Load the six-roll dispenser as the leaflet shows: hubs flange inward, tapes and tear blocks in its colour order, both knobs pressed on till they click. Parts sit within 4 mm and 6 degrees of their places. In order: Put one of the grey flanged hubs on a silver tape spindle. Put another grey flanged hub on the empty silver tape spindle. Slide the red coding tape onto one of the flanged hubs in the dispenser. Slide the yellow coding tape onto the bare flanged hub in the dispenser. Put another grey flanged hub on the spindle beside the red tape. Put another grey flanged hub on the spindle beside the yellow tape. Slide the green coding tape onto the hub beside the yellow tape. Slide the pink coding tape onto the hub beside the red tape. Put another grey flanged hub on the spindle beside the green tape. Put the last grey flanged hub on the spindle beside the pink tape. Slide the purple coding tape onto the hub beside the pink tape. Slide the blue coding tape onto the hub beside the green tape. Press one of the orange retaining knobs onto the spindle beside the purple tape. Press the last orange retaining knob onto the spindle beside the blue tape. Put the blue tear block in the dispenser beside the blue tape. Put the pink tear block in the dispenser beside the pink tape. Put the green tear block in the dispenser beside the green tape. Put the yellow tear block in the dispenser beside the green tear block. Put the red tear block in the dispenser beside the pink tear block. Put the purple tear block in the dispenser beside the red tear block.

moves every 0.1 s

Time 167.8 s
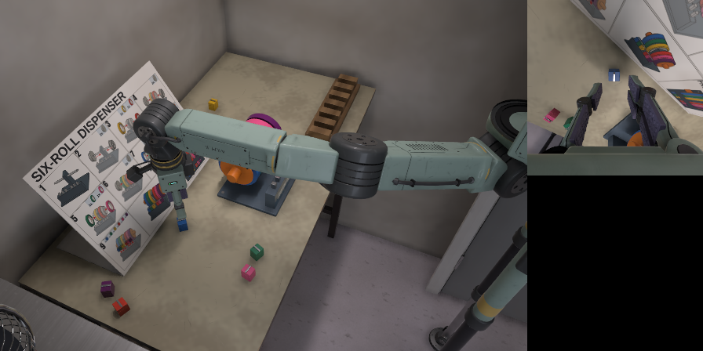C548 R451691402500600502472498596043e537631373

R498517499
R499510500
R500501500
hold
hold
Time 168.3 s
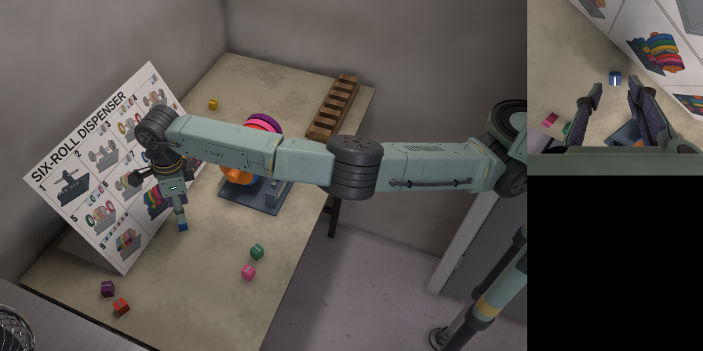C548 R450696402500600500473500596043e536633374

R500509500
R500518500499499501500
R501521500
R501518500
R500516500
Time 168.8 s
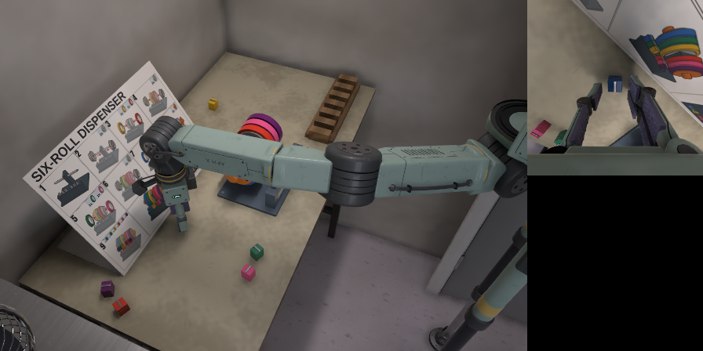C548 R450704402500600499472500596043e536635373

R500515500
R500509500
hold
hold
R500499500500500500460
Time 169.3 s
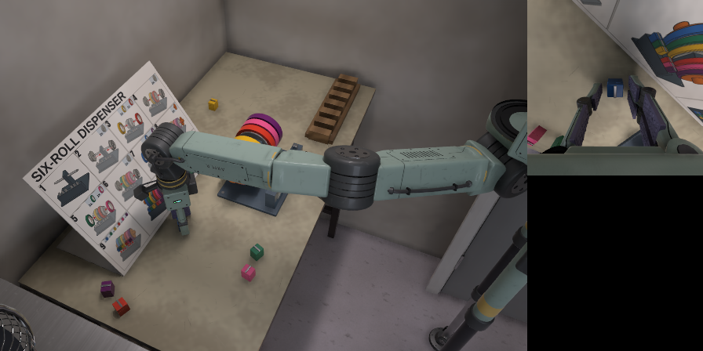C548 R450707402499600500472500596043e536637372

R500500500500500500460
R500500500500500500460
R500500500500500500464
hold
hold
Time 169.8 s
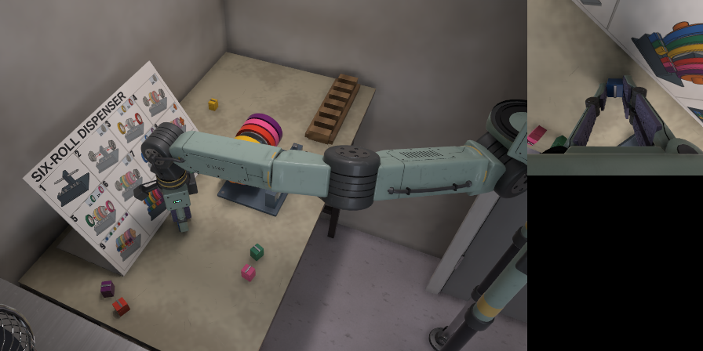C548 R450707402499600500472500596024e536637372

hold
hold
R500498500
R501487501500499500500
R504475502501498500500
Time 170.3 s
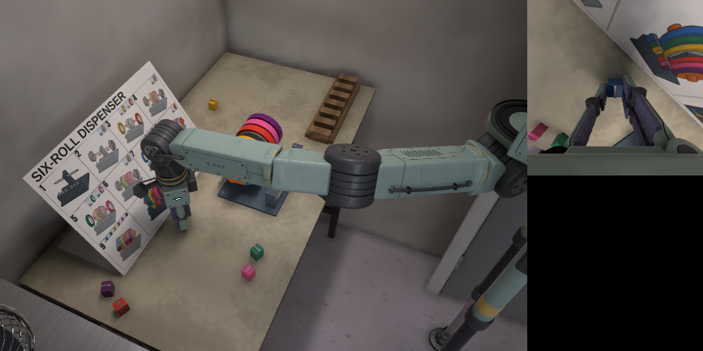C548 R451704402499600500471500596024e536636372

R513468505501493500500
R522467509501488500500
R529466513501485500500
R533466514502484500500e517479477
R536467514501483499500e516493473
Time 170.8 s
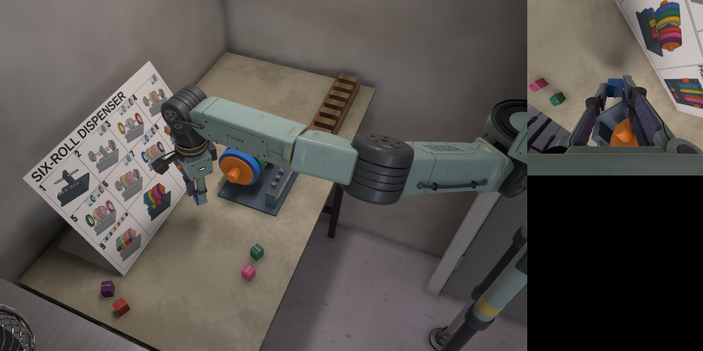C548 R464686408498600501450498586024e543623364

R539468513501482499500e514499473
R541472513501482499500e511503476
R542475512501482498500e512500479
R544477512500482498500e512500481
R545482511500483498500e512499483
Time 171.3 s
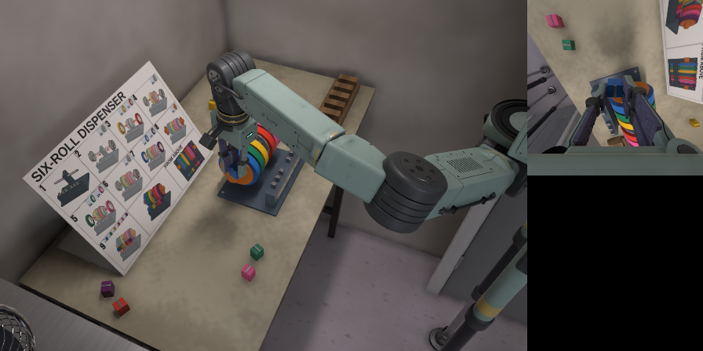C548 R486672414497600501425497566024e551622351

R542494511500483498500e511498486
R538506511500483498500e510497489
R533517510500485498500e504509489
R529523509500487498500e500516490
R519524506500491498500e498515494
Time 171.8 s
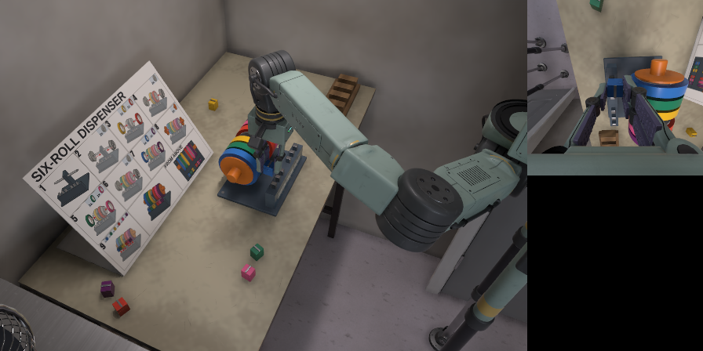C548 R504678419499600500410499543024e555624344

R509522503
R503513501
hold
R500500500
hold
R500501500
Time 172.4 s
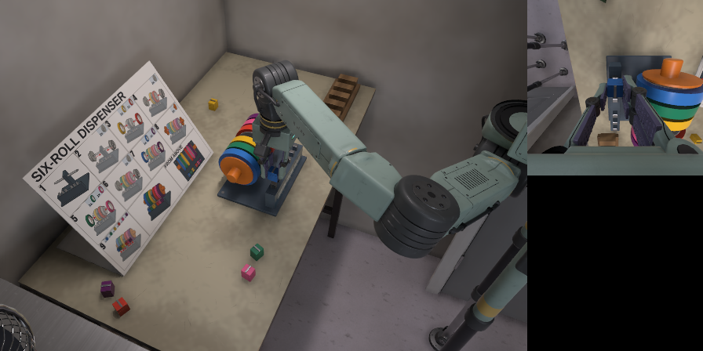C548 R505683419500600500409500542024e554627343

R500506500499499500500
R500511501
R500515501
R500515501
R500514500
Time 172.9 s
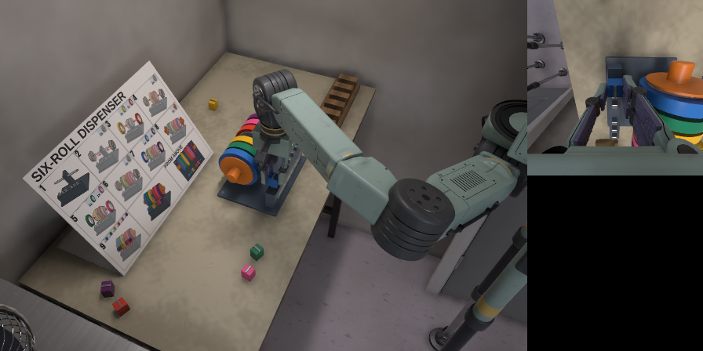C548 R505688420500600499409500541024e554629344

R500514500
R500509500500500501500
hold
hold
R500502500500500500510
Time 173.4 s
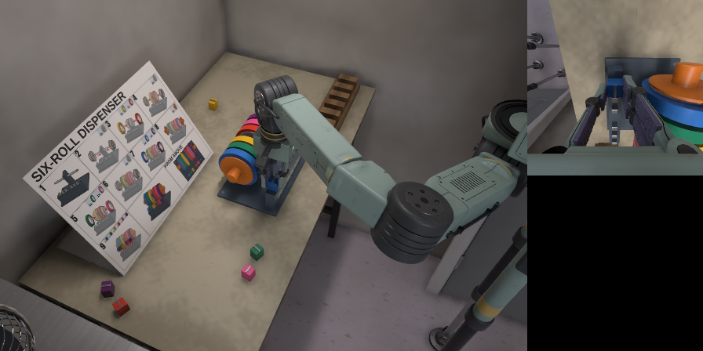C548 R505692420500600499409500541024e553630343

hold
hold
hold
R500497500
R500485500
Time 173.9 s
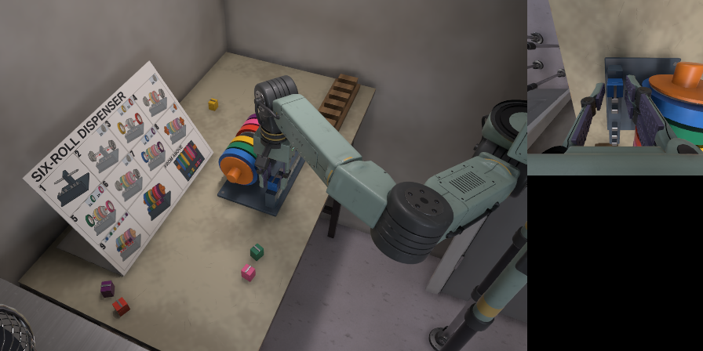C548 R505692420499600499409500541034e553630343

R499474500
R498474495500501500500
R497483488
R493494476500503499500
R489503464500504499500
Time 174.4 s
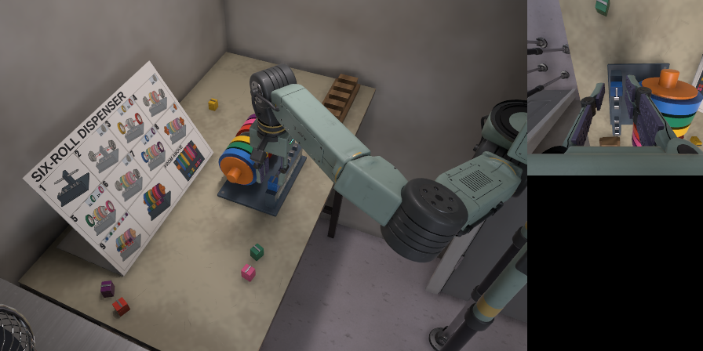C548 R503682413500600500410500544034e556626341

R486508454500505500500
R486510450500505500510
R485510449500505500500e516515479
R485510449500506500500
R485510449500506500500
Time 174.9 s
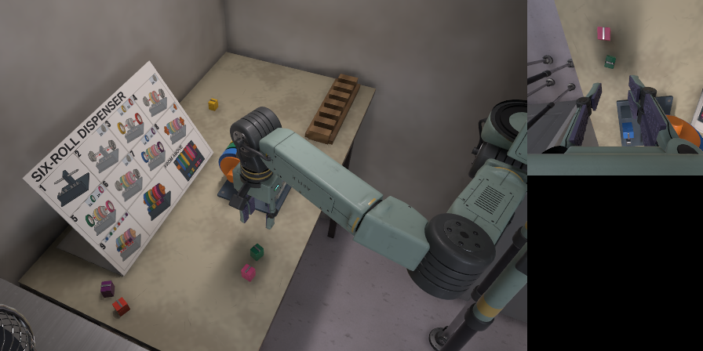C548 R495687386500600500415500553044e565633330

R486510451500505500500
R488509458499504500500
R490509467499504501500
R494514480
R497518490
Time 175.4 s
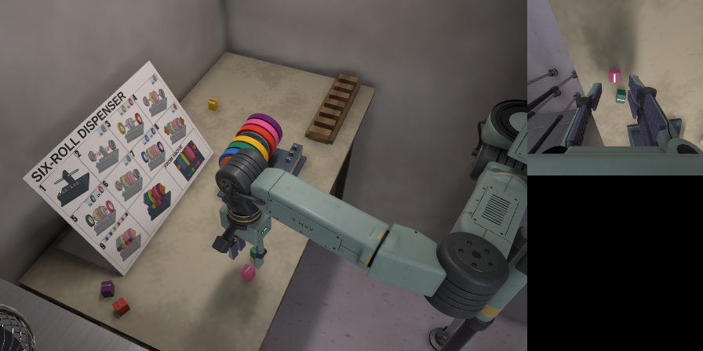C548 R490692369500600500418500558044e570638325

R499513498
R500505501500500500500
hold
R500500500
R500501500
R500509500
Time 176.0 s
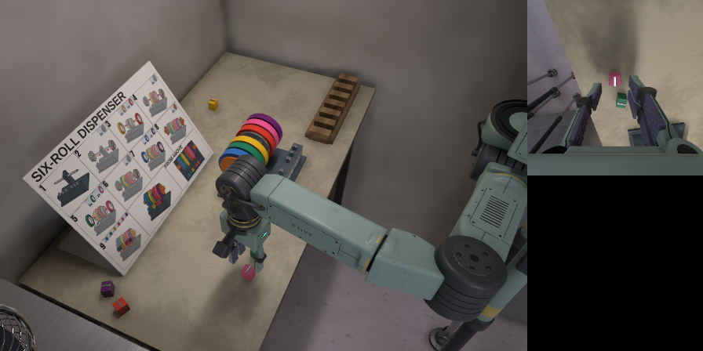C548 R490696368500600500418500558044e570639325

R500517500
R500520500
R500517500500501500500
R501516500
R500513500
